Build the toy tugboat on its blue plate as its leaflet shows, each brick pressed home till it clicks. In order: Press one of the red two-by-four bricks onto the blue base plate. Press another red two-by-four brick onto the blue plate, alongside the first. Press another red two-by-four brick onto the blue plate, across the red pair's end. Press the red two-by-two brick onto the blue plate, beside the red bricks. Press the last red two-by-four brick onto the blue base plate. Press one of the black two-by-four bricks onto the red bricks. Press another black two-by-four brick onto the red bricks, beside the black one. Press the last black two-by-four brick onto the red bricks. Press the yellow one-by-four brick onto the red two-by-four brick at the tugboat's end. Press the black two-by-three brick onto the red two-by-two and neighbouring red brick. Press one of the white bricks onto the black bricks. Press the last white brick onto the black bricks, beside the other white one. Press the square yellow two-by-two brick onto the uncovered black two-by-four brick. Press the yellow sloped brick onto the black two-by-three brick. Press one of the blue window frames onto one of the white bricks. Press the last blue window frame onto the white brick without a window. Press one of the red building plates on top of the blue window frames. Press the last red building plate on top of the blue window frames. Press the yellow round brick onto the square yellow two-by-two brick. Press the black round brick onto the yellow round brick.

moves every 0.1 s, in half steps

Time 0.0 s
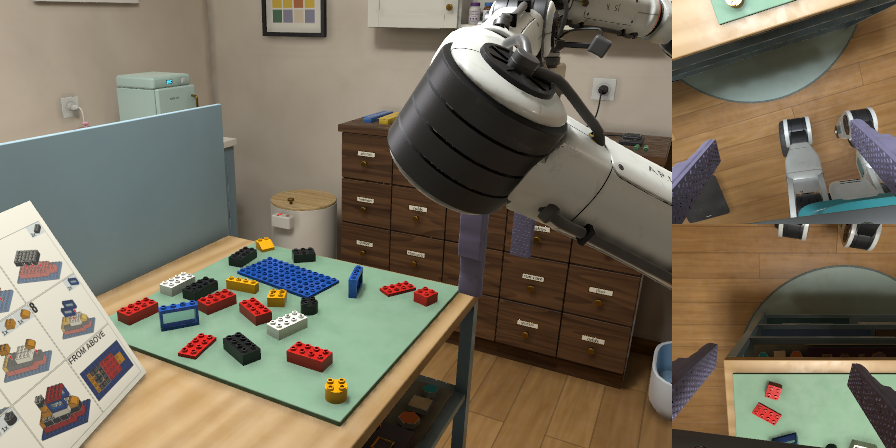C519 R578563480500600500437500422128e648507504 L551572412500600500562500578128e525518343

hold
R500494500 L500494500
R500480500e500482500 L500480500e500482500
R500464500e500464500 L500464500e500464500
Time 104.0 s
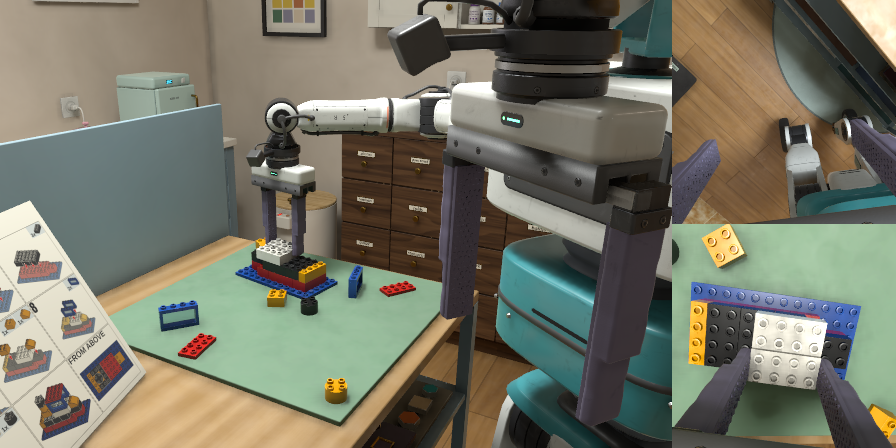C519 R479614536500600500422500563062e554546537 L534556340500600500459500591128e583502286

R500524500
R500528500
R500526500
hold
hold
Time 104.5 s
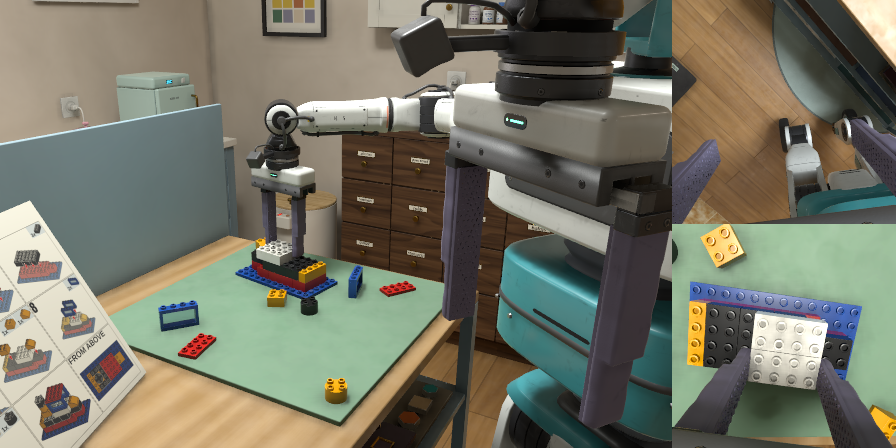C519 R479614536500600500422500563062e554546537 L534556340500600500459500591128e583502285

R500514500e506508499
R500504500500500500512e506508499
R500502500
hold
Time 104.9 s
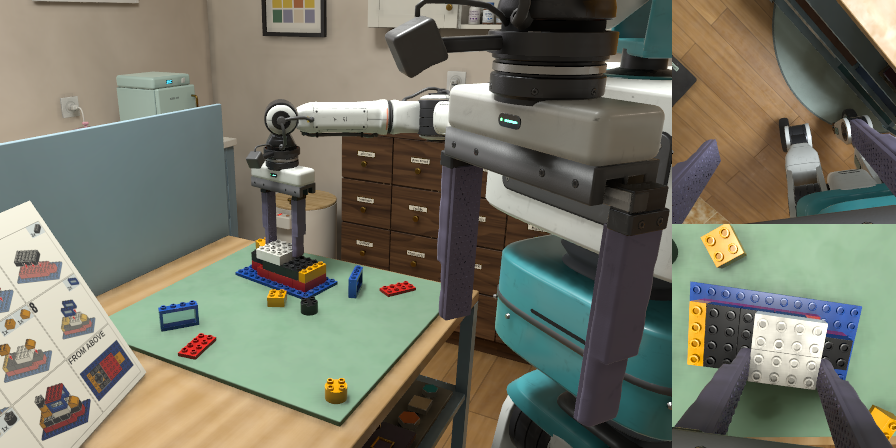C519 R479614536500600500422500563068e555547537 L534556341500600500459500591128e583503286

hold
R500496500
R500478500500502500500
R500460498500506500500
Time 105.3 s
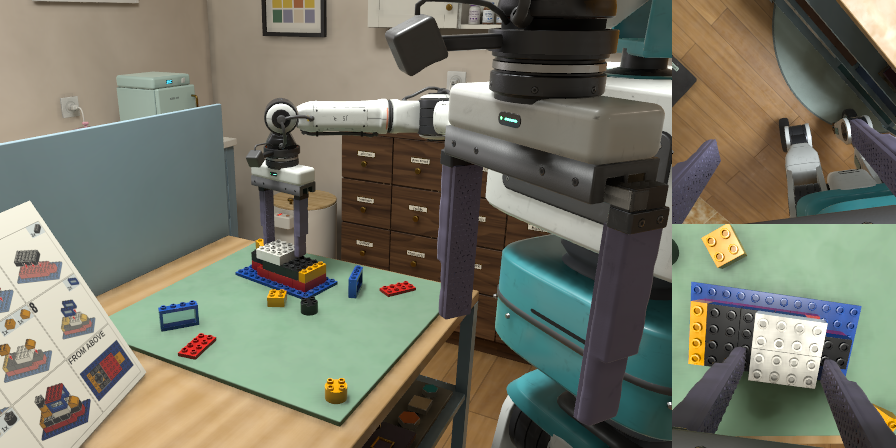C519 R479613536500600500423500564074e555547537 L534556341500600500459500591128e583502286

R499464490500518500500
R498478480500530500470
R499486468500538500500e494506499
R499488456500538500500
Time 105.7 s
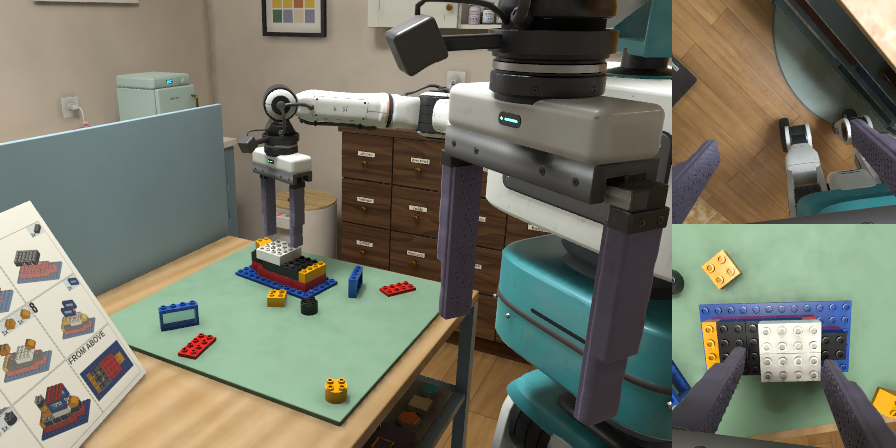C519 R479607531500600500437500578074e554547537 L534556341500600500459500591128e583502286

R498490446500538500500
R498492440498538498500
R497498436498538498500
R497504436500538500500
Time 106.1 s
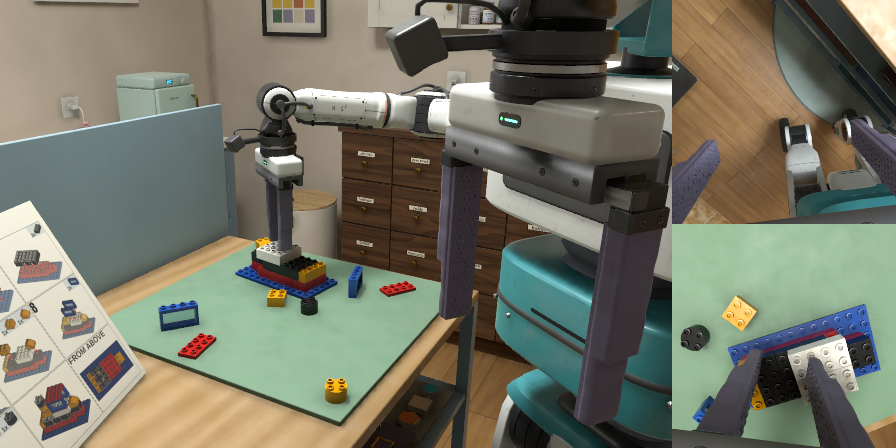C519 R479605519500600500462500592044e551546537 L534556341500600500459500591128e583502286

R498512438500538500500e482502498
R498520444498538500500
R497528454498538500500
R498538464500538500500
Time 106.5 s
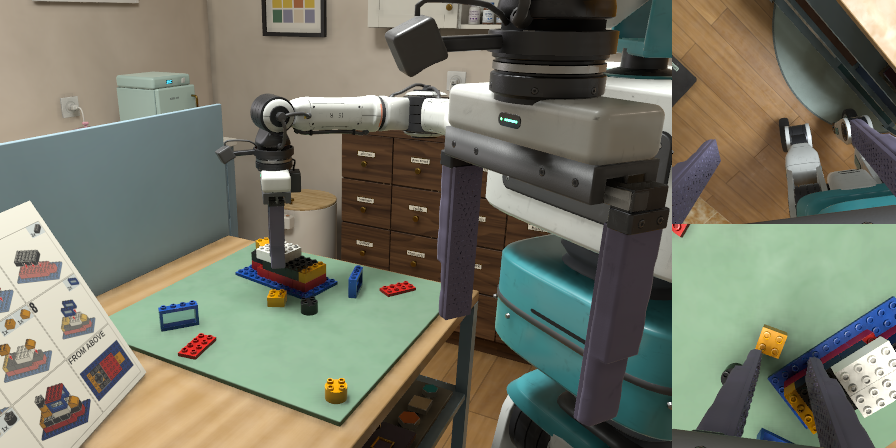C519 R478609507500600500489500599044e547545537 L534556341500600500459500591128e583502286

R498542476500532500500
R499540490498522500500
R500524498498512500500
hold
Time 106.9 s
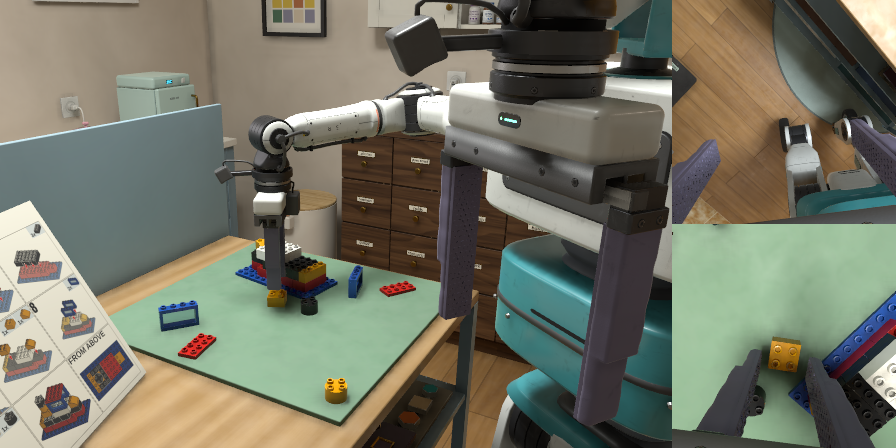C519 R478617503500600500507500600044e545544536 L534556341500600500459500591128e583502286

hold
hold
R500514500
R500528500
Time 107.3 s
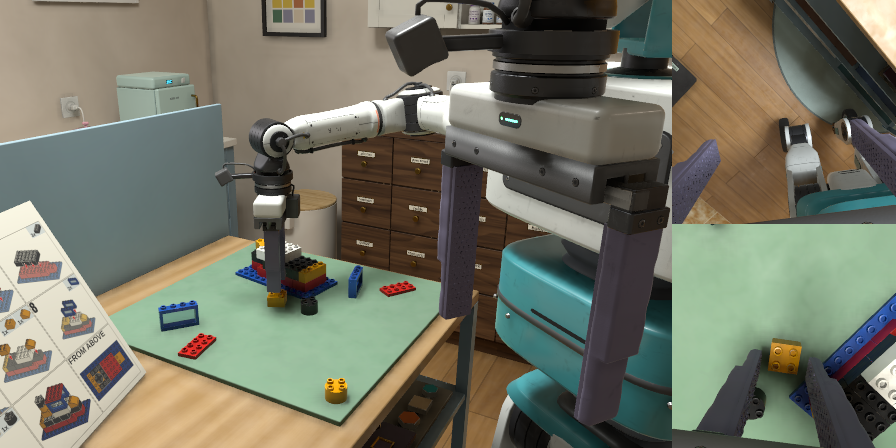C519 R478619503500600500507500600044e545544536 L534556341500600500459500591128e583502286

R500536500
R500534500e496504498
R500524500
R498512500
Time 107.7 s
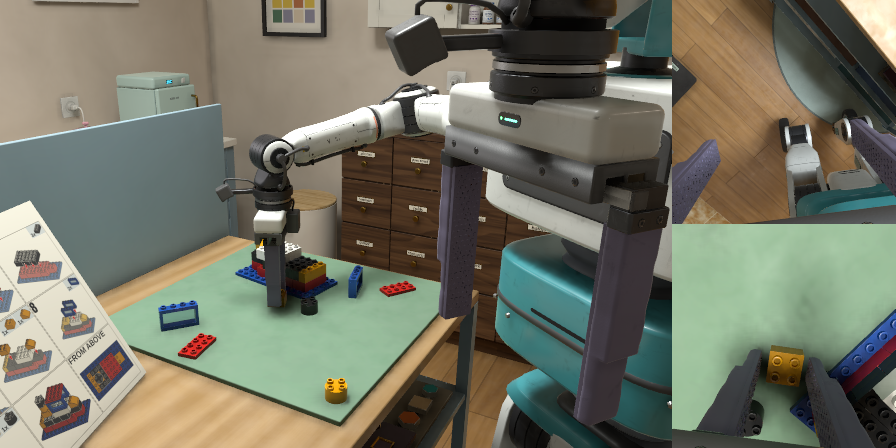C519 R478625503500600500507500600044e544544536 L534556341500600500459500591128e583502286

R500506502
hold
hold
R500500500500500502460
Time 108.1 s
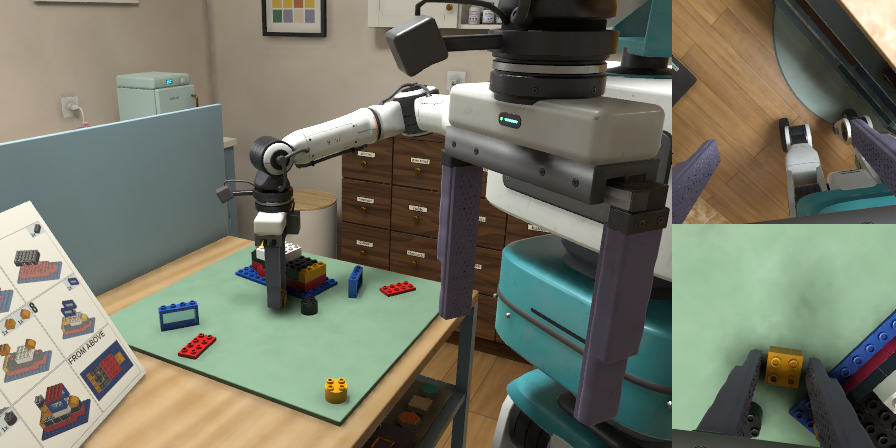C519 R478626504500600500507500600044e544544536 L534556341500600500459500591128e583502285

R500500498500500500460
R500498500500500500460
R500500500
R502500500500500500469
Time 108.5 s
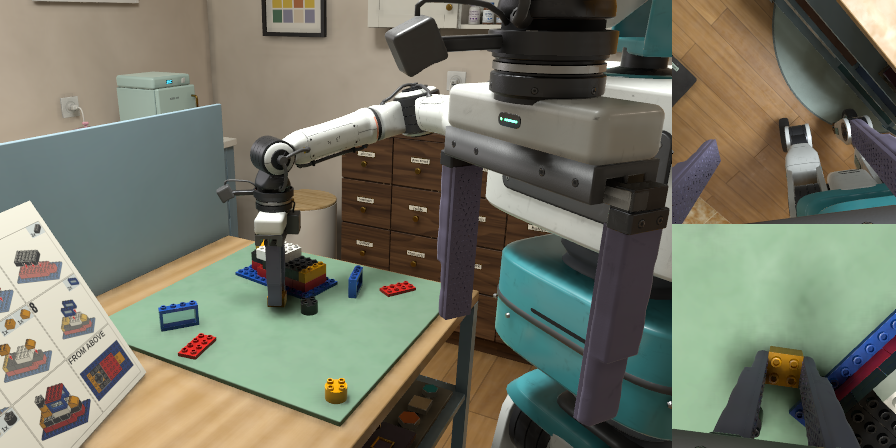C519 R478626503500600500507500600030e544544536 L534556341500600500459500591128e583502285

hold
R500496500500502500500
R500478502500508500500
R503456506500514500500
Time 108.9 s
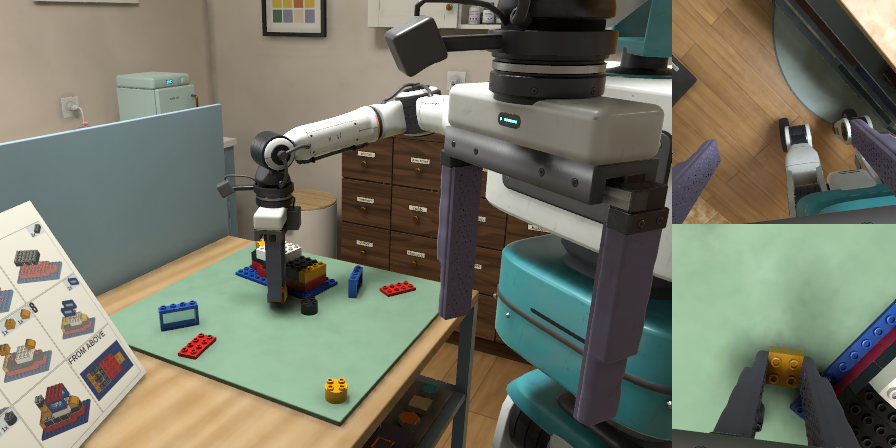C519 R478622504500600500511500599030e545544536 L534556341500600500459500591128e583502285

R512440519500524500500
R521434532500532500500e539516504
R529444545500534498500e545520503
R532458553500536498500e542514502
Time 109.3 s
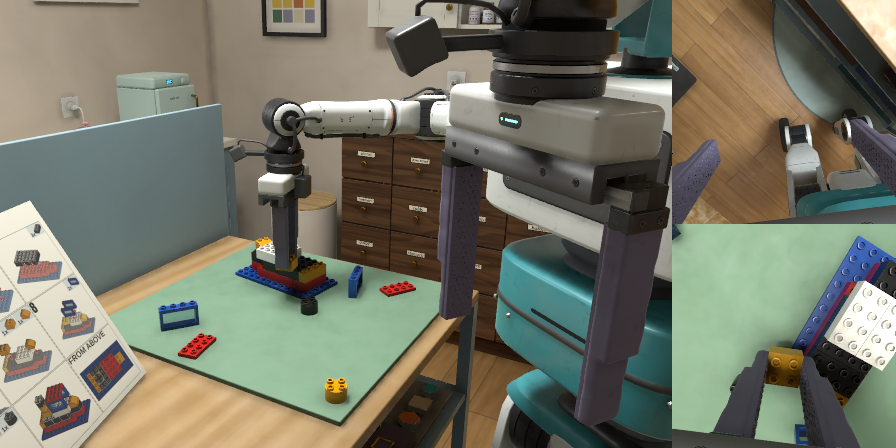C519 R483609512499600499534501594030e553547537 L534556341500600500459500591128e583502285

R532474555502536498500e544512501
R529486551502536498500e540512500
R522494540500536500500e532508499
R515502527500532500500e520508498
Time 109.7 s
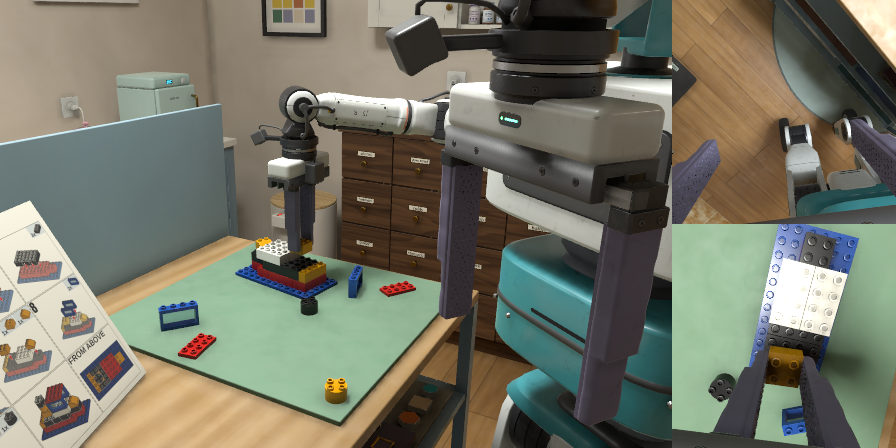C519 R489607521500600499558501581030e561549537 L534556341500600500459500591128e583502286

R507504513502520500500
R502502504
hold
hold
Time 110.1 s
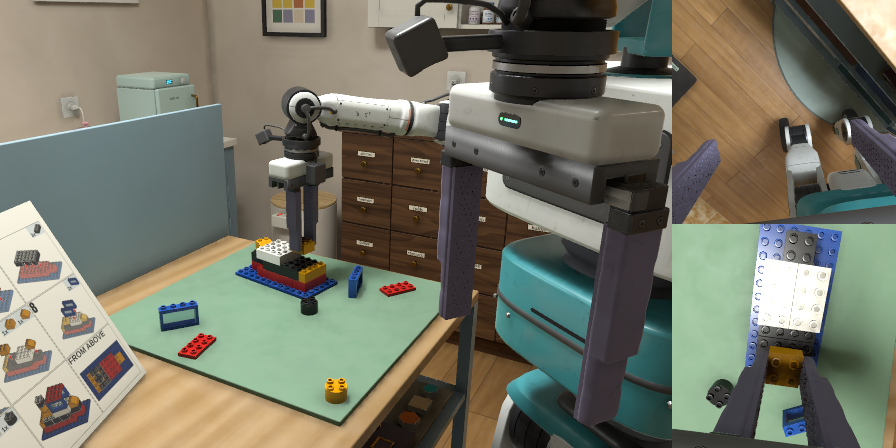C519 R489607522500600500563500578030e562550537 L534556341500600500459500591128e583502285

R500512500
R500524500
R500528500
R500524500
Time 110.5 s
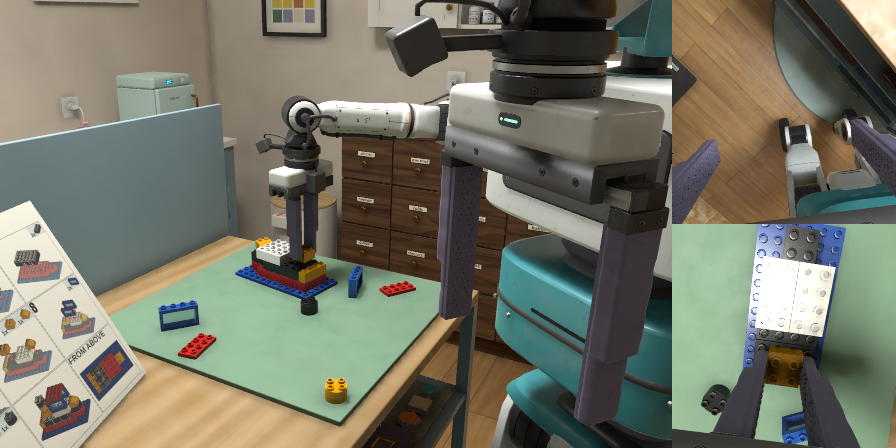C519 R489612522500600500563500578030e563550537 L534556341500600500459500591128e583502285

R498520500
R498514500
R500512500
R500514500
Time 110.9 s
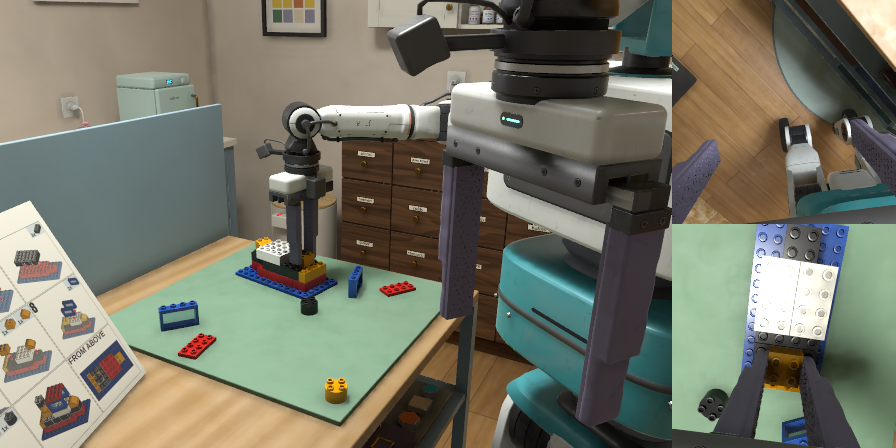C519 R489614523499600501563500578030e563550537 L534556340500600500459500591128e583502285

R500520500
R500520500
hold
hold
R500510500
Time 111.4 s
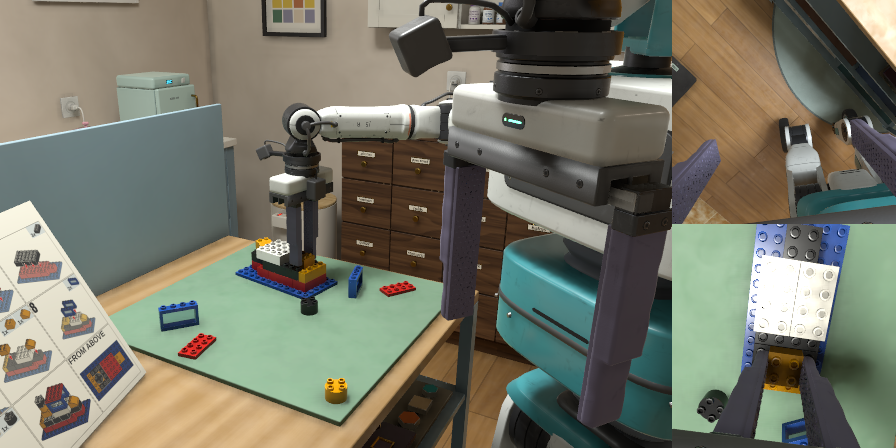C519 R489614523499600500563500578030e563550537 L534556340500600500459500591128e583502285

R500504500500500498512e502506500
R500502500
hold
R500502500500500500500
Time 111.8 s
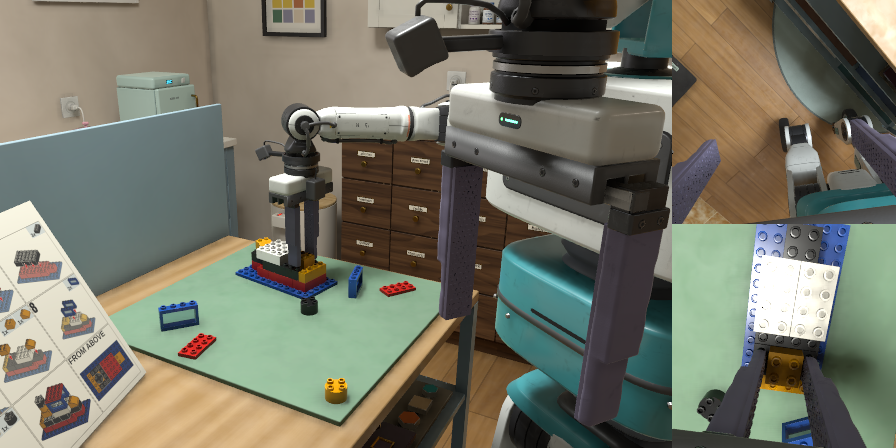C519 R489615522500600500563500578042e563550537 L534556341500600500459500591128e583502286

R500496500
R500476500
R497458506500504500500
R482460536500510500500
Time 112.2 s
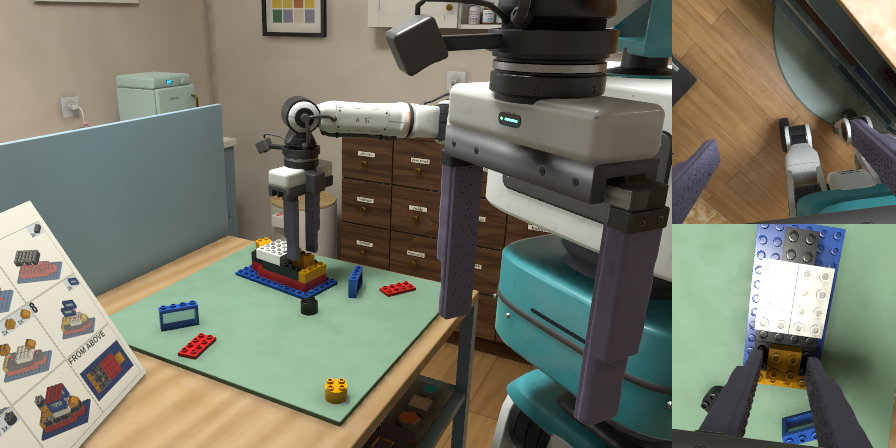C519 R489610523500600500564500577042e562550537 L534556341500600500459500591128e583502286

R467474568500516500503e472496501
R459490587500516500500e462498500
R455500591500514500500e458490500
R455506593500512500500e452486499
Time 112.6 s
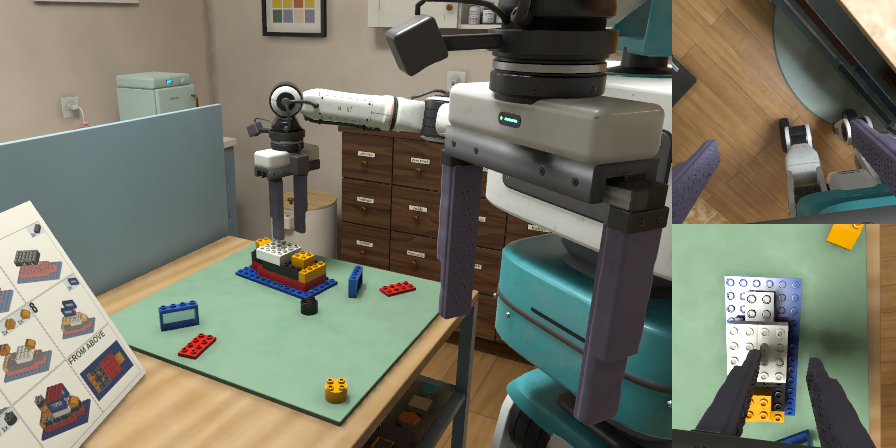C519 R481607540500600499572500569045e555548537 L534556341500600500459500591128e583502285

R455508593502512500500e447482497
R455514593502512502500e443478496
R455520589502512502500e433478491
R458528583502512502500e428480485
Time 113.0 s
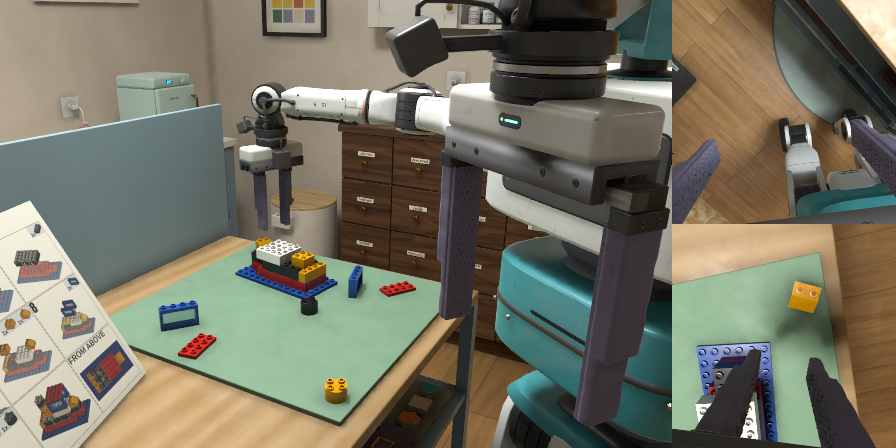C519 R471609560501600498578501563045e542544536 L534556341500600500459500591128e583503286

R463532572504512502500
R475534553504510502500
R485530532502510502500
R494520517
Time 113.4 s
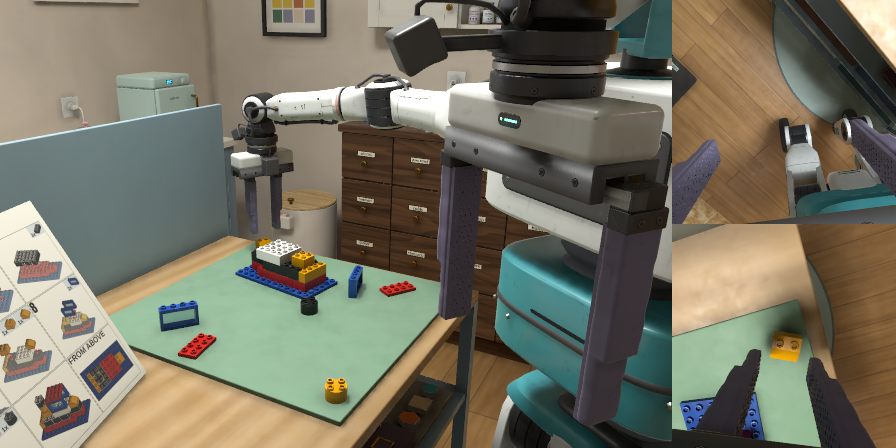C519 R466616571500600499583501556045e529540532 L534556341500600500459500591128e583502286

hold
R500502502502500500500
R500500500
hold
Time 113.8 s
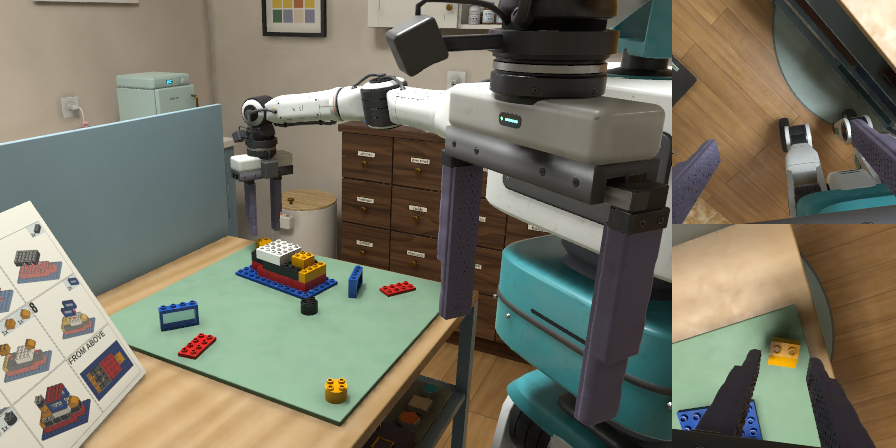C519 R465617572500600500583500555045e528540532 L534556341500600500459500591128e583502286

R500502500
R500516500
R500528500
R498534500
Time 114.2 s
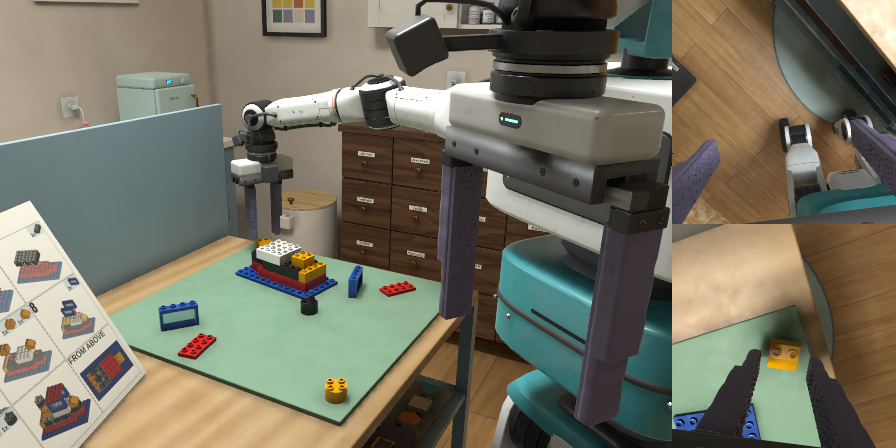C519 R465620572500600500583500555045e527539531 L534556341500600500459500591128e583502286

R498534500
R500524500
R500514500
hold
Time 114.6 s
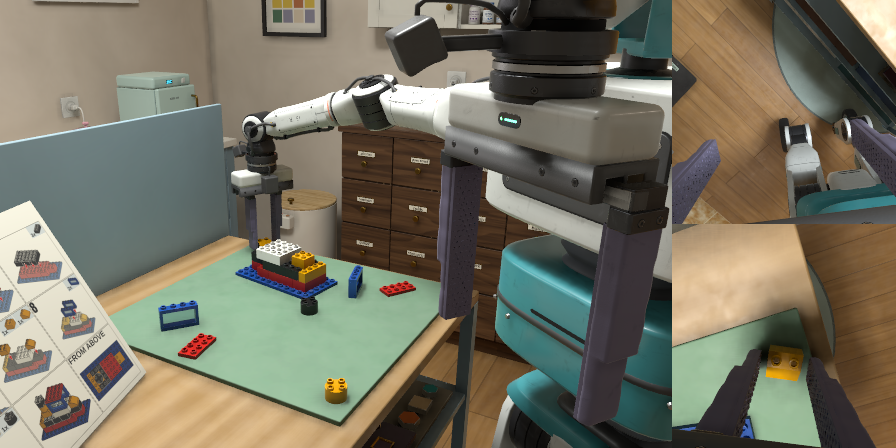C519 R465626572500600500583500555045e525539530 L534556341500600500459500591128e583502286

hold
hold
R500500500500502500460
R500500500500502500460
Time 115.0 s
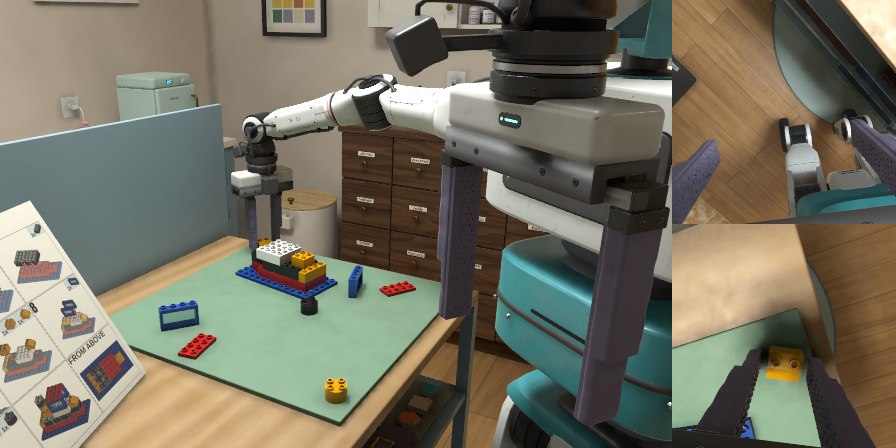C519 R465626572500600500584500554045e525539530 L534556341500600500459500591128e583502286

R500500500500500500460
R500500500500500500465
hold
hold
R500496500500494500500
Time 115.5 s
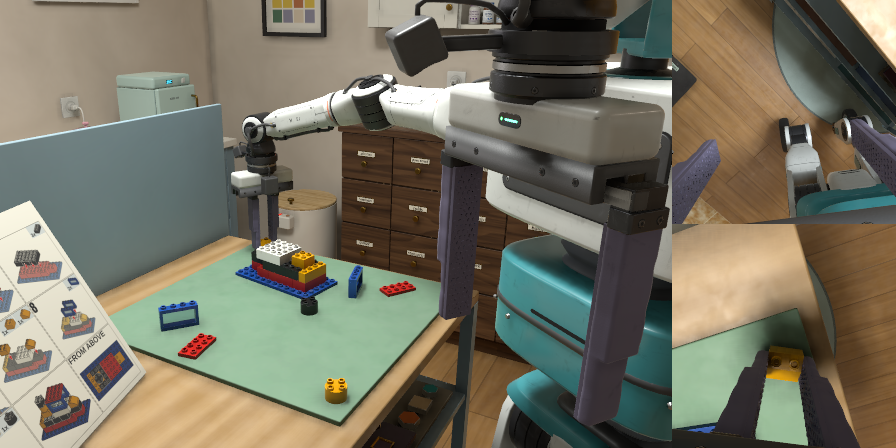C519 R465626572500600500584500555030e525539530 L534556341500600500459500591128e583502286

R500490500500482500500
R500488498500472500500
R500492498500466500500
R500494496500462500500
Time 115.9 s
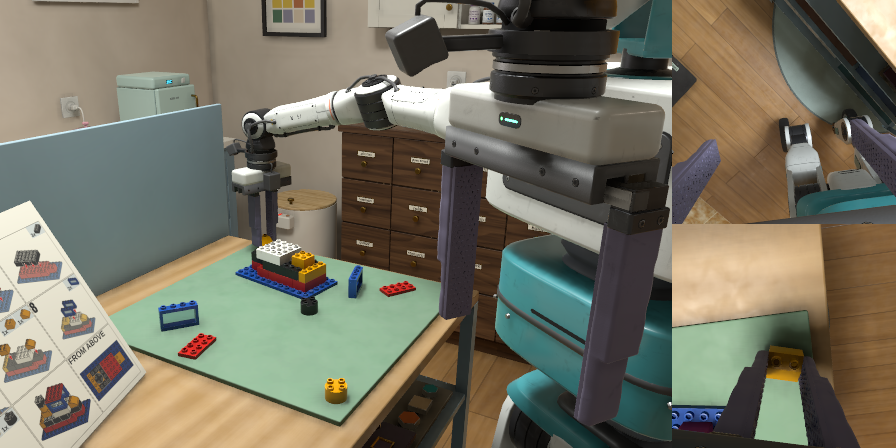C519 R465624571500600500570500572030e526539531 L534556341500600500459500591128e583502286

R501494494500462500500
R501492492500462500500
R501492494500462500500
R499492492500462500500
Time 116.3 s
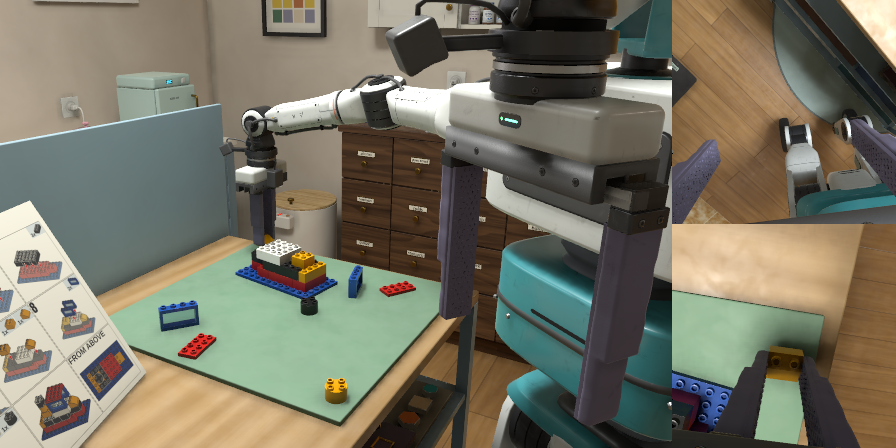C519 R465622570500600500546500589030e528540532 L534556341500600500459500591128e583502286

R501492490500462500500
R501492490500462500500
R501490488500462500500
R501490486500464498500
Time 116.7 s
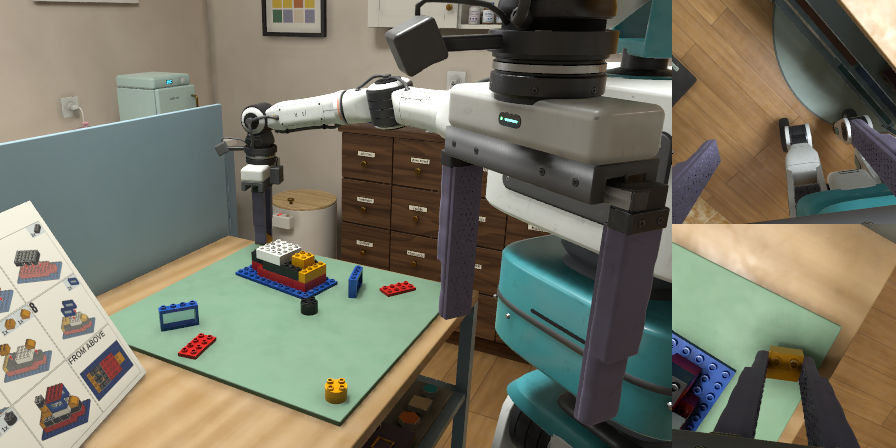C519 R465620567500600500518500598030e531540533 L534556341500600500459500591128e583502286

R503490486500464500500
R501490486500462500500
R503488486498462500500
R502488484498462500500
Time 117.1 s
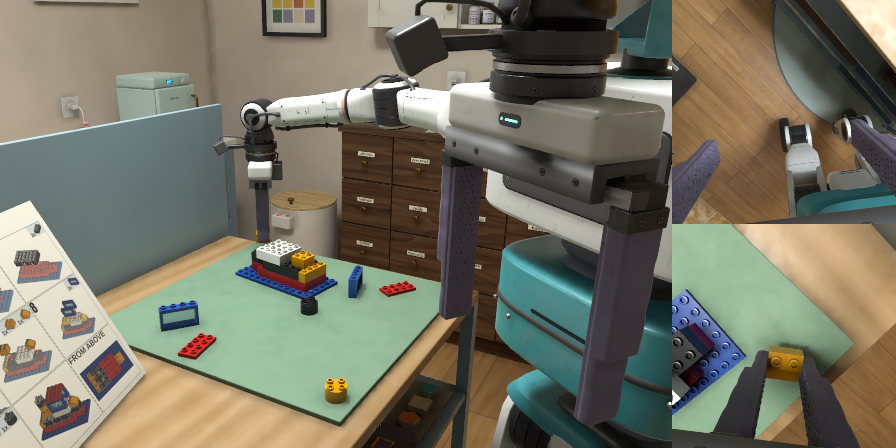C519 R466617564500600500490500599030e533540534 L534556341500600500459500591128e583502286

R500490484500462500500
R500490484500462500500
R500488484500462500500
R502488482500462500500
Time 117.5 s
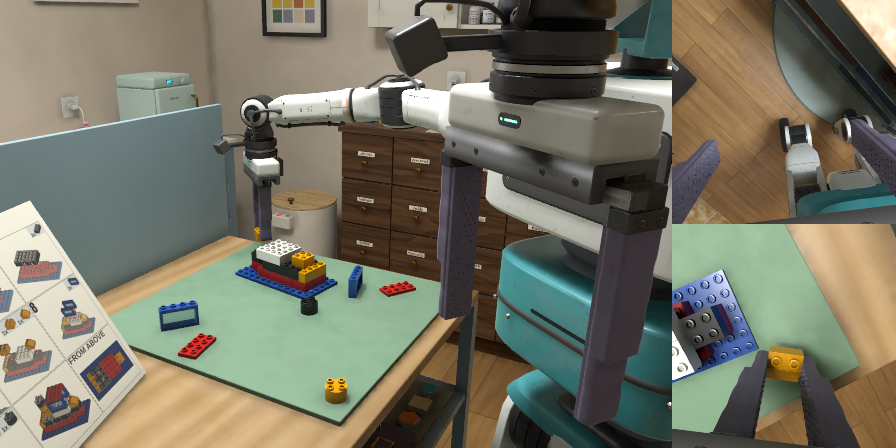C519 R466615561499600500461500592030e536540535 L534556341500600500459500591128e583502286

R500488482500462498500
R502488482500462498500
R500488482500462500500
R502490484500464500500e510510501
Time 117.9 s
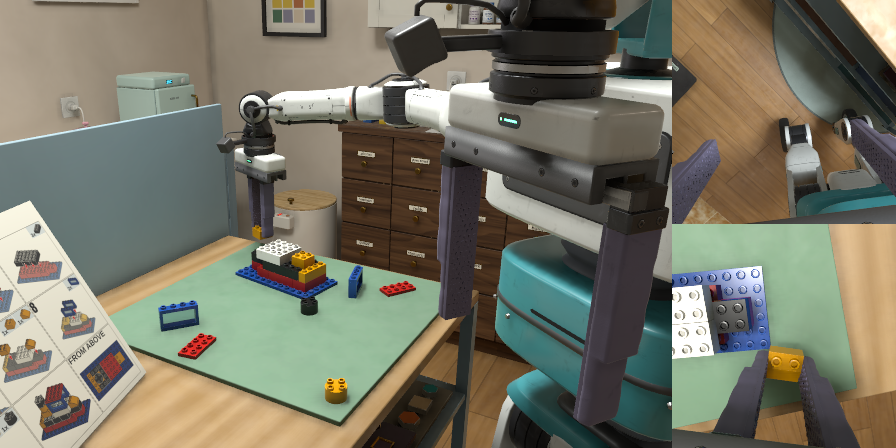C519 R466612557500600500436500577030e538540535 L534556341500600500459500591128e583502286

R502490482498464500500
R500490480498462500500
R500490482500462500500
R500490482500462500500
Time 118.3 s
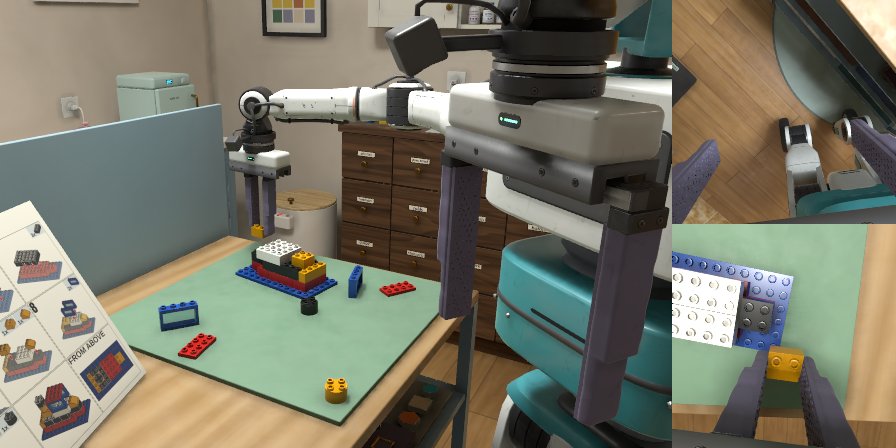C519 R466610553500600500417500556030e539541535 L534556341500600500459500591128e583502286

R502490484500462500500
R502490484500462500500
R502492484500462500500
R500492482500462498500
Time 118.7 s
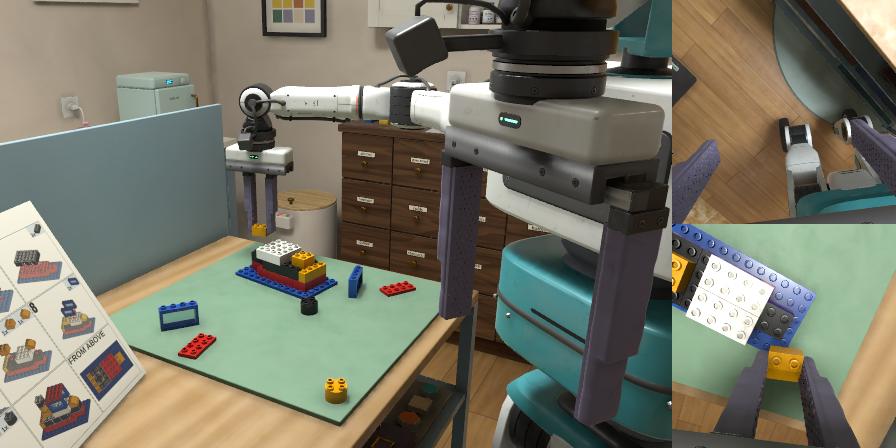C519 R467608549500600500404500530030e541541536 L534556341500600500459500591128e583502285

R500492484500462498500
R500494484500462500500
R501494486500462500500
R501494486498462500500e504506500
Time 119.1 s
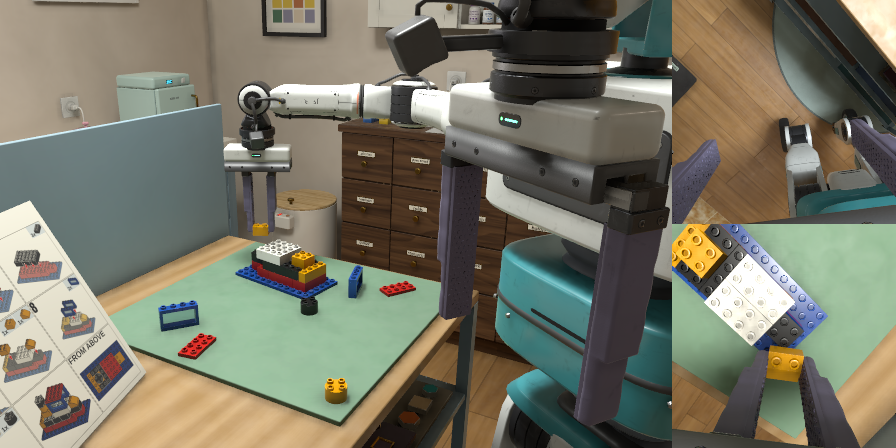C519 R467607546500600500400500501030e541541536 L534556341500600500459500591128e583502285

R501494486498462500500e502508500
R501496488500464500500
R501498488500462500500
R501498490500462500500
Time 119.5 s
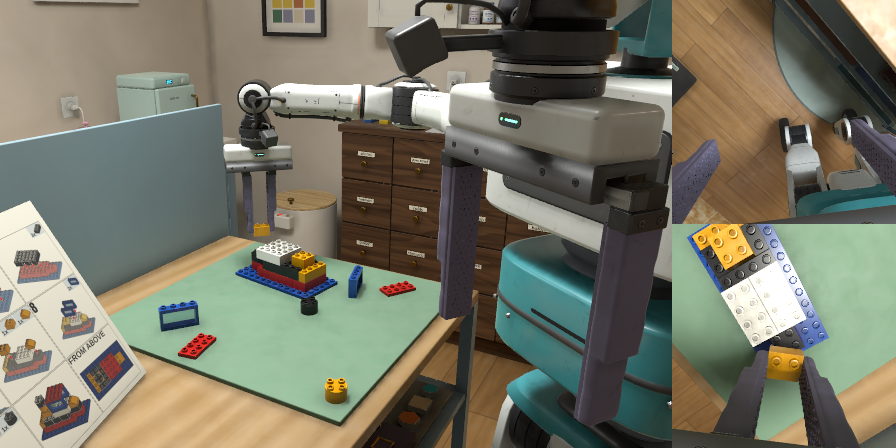C519 R467606543500600500404500472030e542541536 L534556341500600500459500591128e583502286

R501498490500462500500
R499500490500462500500
R499502492500462500500
R499502494500462500500
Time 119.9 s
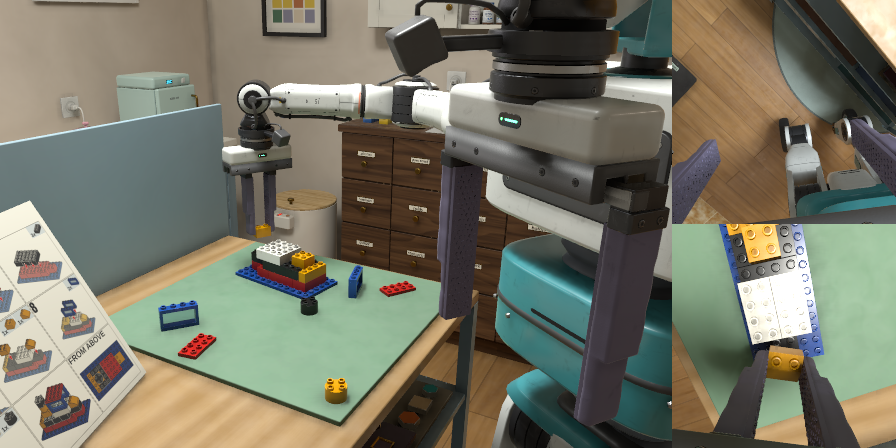C519 R467606541500600500416500445030e542541536 L534556341500600500459500591128e583502286

R502502496500462500500
R502504496500464500500e502506500
R500506498500464500500
R500506498500470500500
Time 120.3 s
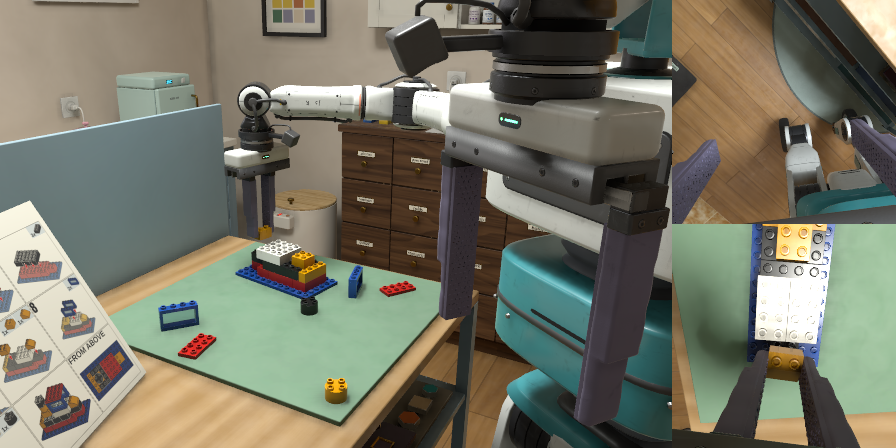C519 R467607540500600500434500425030e542541536 L534556341500600500459500591128e583502286

hold
hold
R500500502500500500500
hold
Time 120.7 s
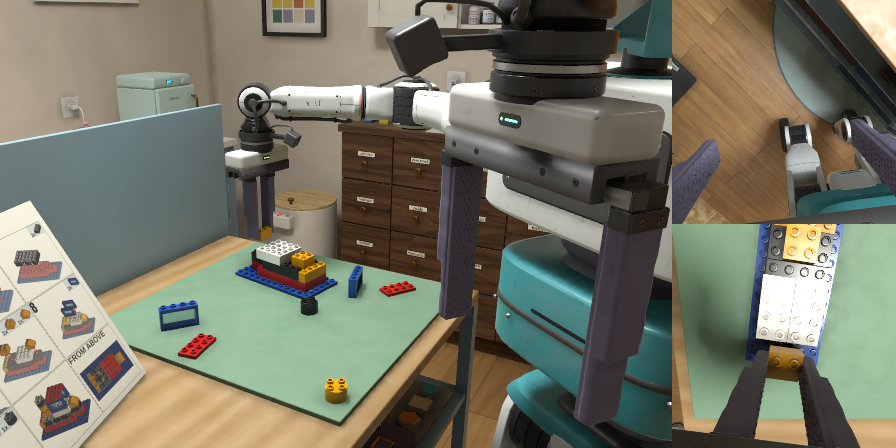C519 R467607540500600500437500422030e542541536 L534556341500600500459500591128e583502286

R500500500
R500508500
R500524500
R500530500
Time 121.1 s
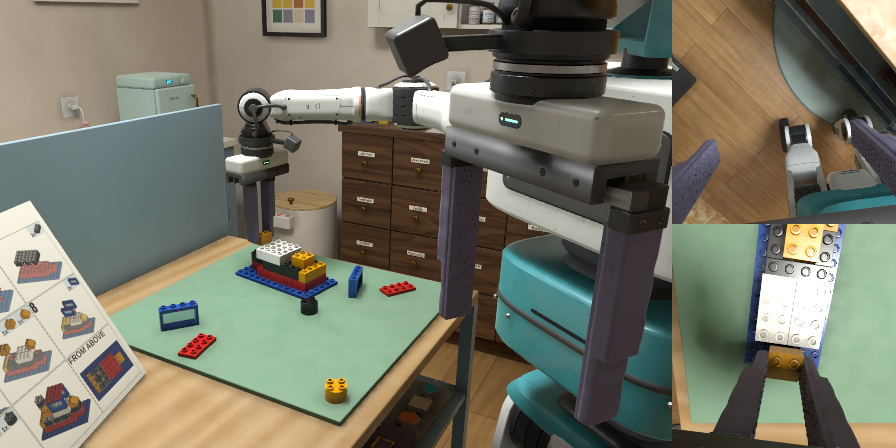C519 R467611540500600500437500422030e542541536 L534556341500600500459500591128e583502286

R502524498
R504516498
R502514500
R500512500
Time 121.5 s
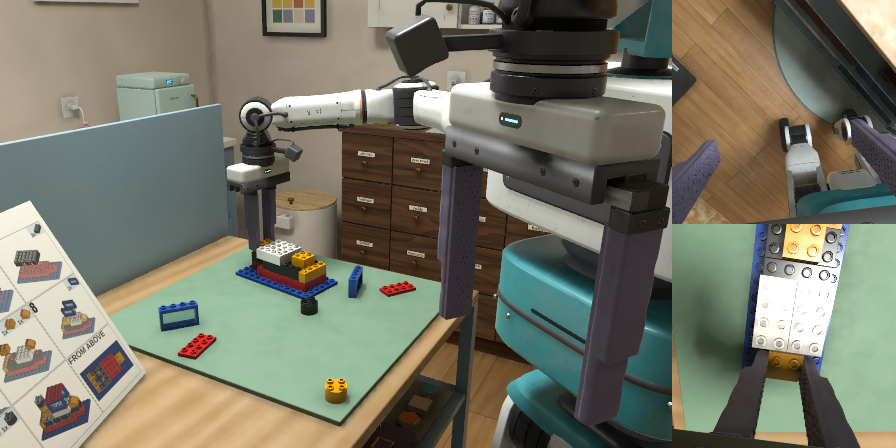C519 R467614540500600500437500422030e542541536 L534556341500600500459500591128e583502286

R500512500
R500516500
R500522500
R500520500
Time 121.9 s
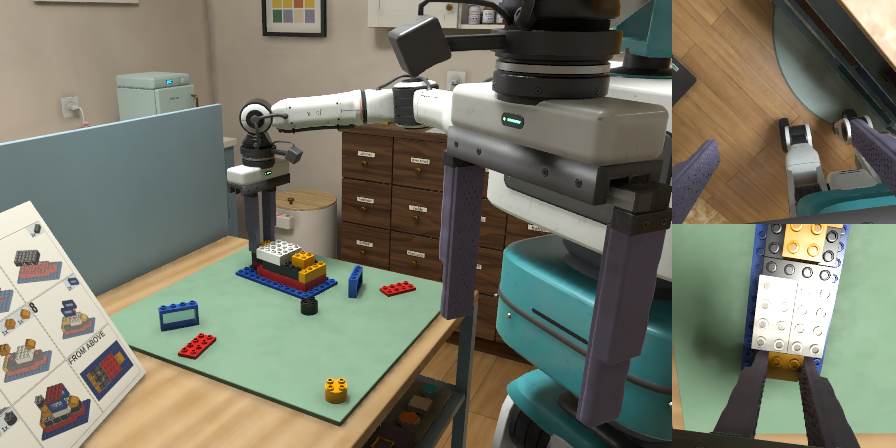C519 R467615540500600500437500422030e542541536 L534556340500600500459500591128e583502286

hold
hold
R500510500
R500504500500500500512
R500502500
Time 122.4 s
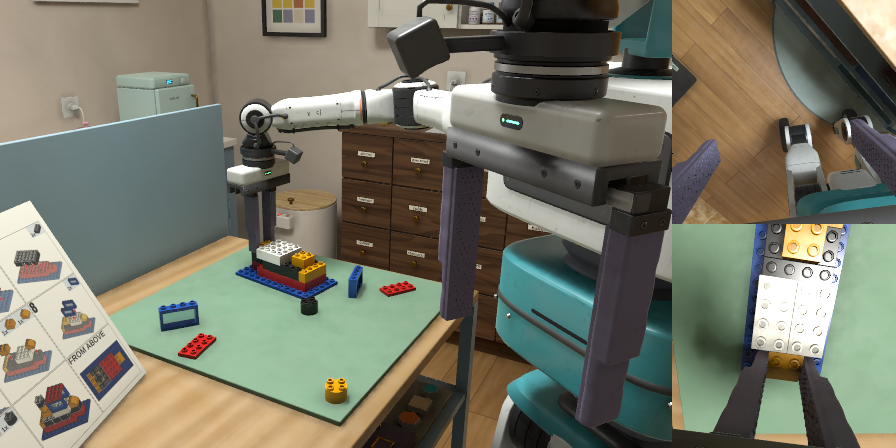C519 R467615540500600500437500422030e542541536 L534557341500600500459500591128e583503286

hold
hold
hold
hold
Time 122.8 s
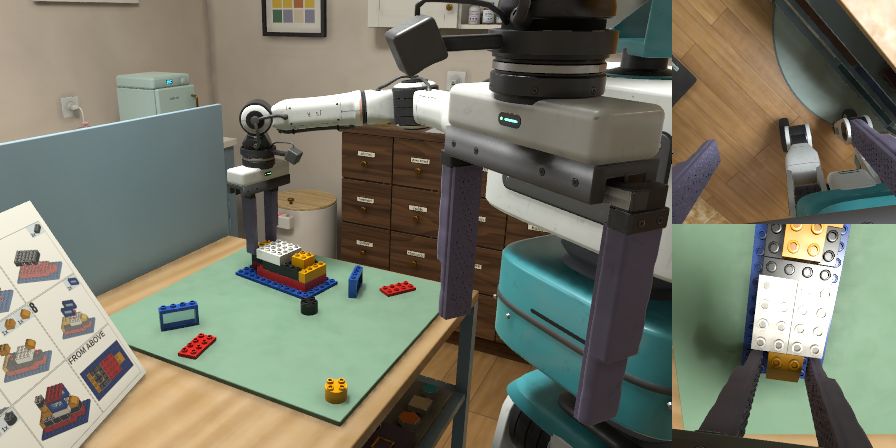C519 R467615540500600500437500422042e542541536 L534556341500600500459500591128e583502286

R500494500
R500476500e500504500
R498460496500502500500e500504500
R485462471500512500500e488498497
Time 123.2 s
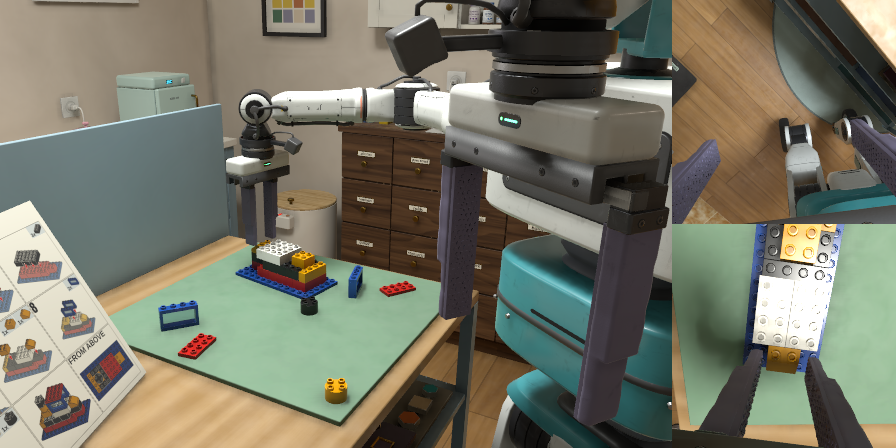C519 R467609539499600500436500424042e543541536 L534556341500600500459500591128e583502286

R472474443500524498535e467496491
R462486422500524498500
R455494414500520500500
R457502410500518500500
